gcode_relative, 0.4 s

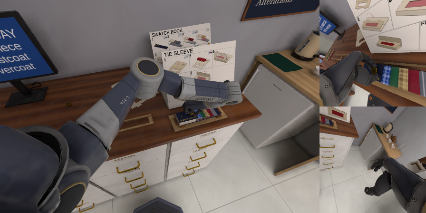R 251 -453 238, 0 0 -100, 99 -17 0, 63, tips 15 8 124, 24 85 125, 6 86 125, -10 40 66, -21 39 60. L 551 26 61, 0 0 -100, -24 -97 0, 18, tips 16 -31 124, 24 -63 125, 7 -64 125, -10 -40 60, -21 -40 55. Base. Head 21 50. Camera 106 25 607, 60 23 -77, 36 -93 0

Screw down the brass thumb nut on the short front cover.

T1 G91 G1 X0.1 Y0.4 Z0.1 A0.0 B0.0 C0.0 S62.4
T2 G91 G1 X-0.6 Y1.3 Z0.4 A-0.2 B-0.3 C-47.2 S3.1
T2 M100 (thumb) 0.6 -3.0 -0.2
T2 M100 (index) -0.9 0.3 -0.1
T2 M100 (middle) -0.7 1.2 -0.1
T2 M100 (ring) 0.1 -1.0 -2.7
T2 M100 (little) -0.8 -0.7 -2.8
